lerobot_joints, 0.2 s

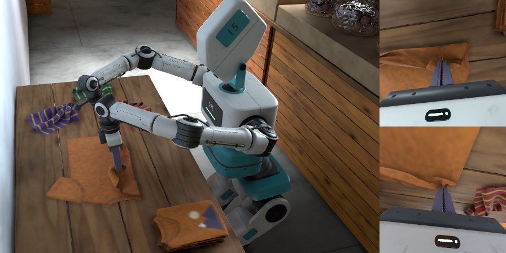R joints 107 26 -111 64 -56 104 -145, 479 -204 847, -41 0 -91, 0 -100 0, 3. L joints 110 11 -106 62 -62 94 -132, 523 71 875, -12 1 -99, 0 100 1, 4. Torso joints 202. Base. Camera 729 1347 1864, -29 -79 -53, -95 31 6
{"right_j1.pos": 107.1, "right_j2.pos": 25.8, "right_j3.pos": -111.4, "right_j4.pos": 64.2, "right_j5.pos": -56.2, "right_j6.pos": 104.3, "right_j7.pos": -144.6, "right_grip.pos": 3, "left_j1.pos": 110.1, "left_j2.pos": 10.9, "left_j3.pos": -105.5, "left_j4.pos": 62.1, "left_j5.pos": -62.4, "left_j6.pos": 94.3, "left_j7.pos": -131.5, "left_grip.pos": 3, "t1.pos": 201.9, "forward.pos": 0.0, "left.pos": 0.0, "turn_left.pos": 0.0}

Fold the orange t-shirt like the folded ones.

{"right_j1.pos": 105.4, "right_j2.pos": 24.0, "right_j3.pos": -111.6, "right_j4.pos": 60.2, "right_j5.pos": -56.1, "right_j6.pos": 105.6, "right_j7.pos": -146.5, "right_grip.pos": 0, "left_j1.pos": 108.1, "left_j2.pos": 10.0, "left_j3.pos": -106.1, "left_j4.pos": 60.1, "left_j5.pos": -63.6, "left_j6.pos": 93.2, "left_j7.pos": -132.8, "left_grip.pos": 0, "t1.pos": 201.9, "forward.pos": 0.0, "left.pos": 0.0, "turn_left.pos": 0.0}
